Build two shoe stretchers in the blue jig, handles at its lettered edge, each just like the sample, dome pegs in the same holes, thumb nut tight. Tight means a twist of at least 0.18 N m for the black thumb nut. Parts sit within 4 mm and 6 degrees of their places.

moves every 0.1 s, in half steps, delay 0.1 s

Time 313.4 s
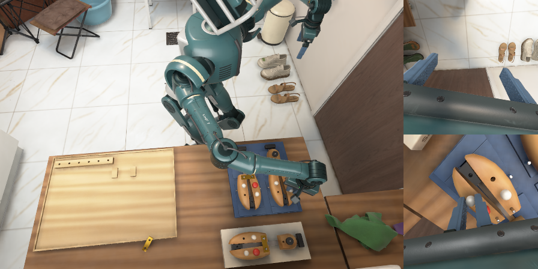C562 R590731307499600499409500541016e516674323 L617695467500600500521500598110e606663538

hold
hold
R498508501500500500515
R498508501500500500508
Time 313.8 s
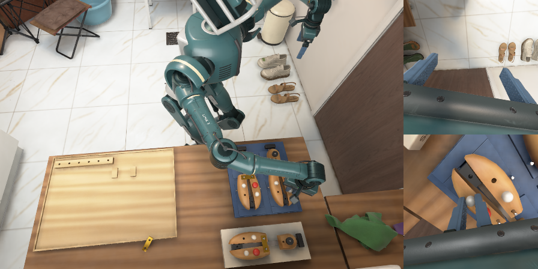C562 R590732307500600499409500541016e516674323 L616695467500600500521500598110e606663538

hold
hold
R501500498
R499472498
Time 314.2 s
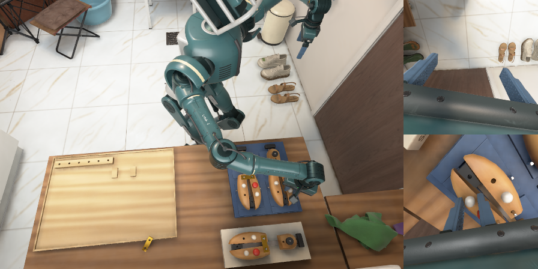C562 R590732307500600499409500541024e516674323 L616695467500600500521500598110e606663538

R493442496500500500507
R456434485502500501500
R413452473505500503500
R385476460505502503500
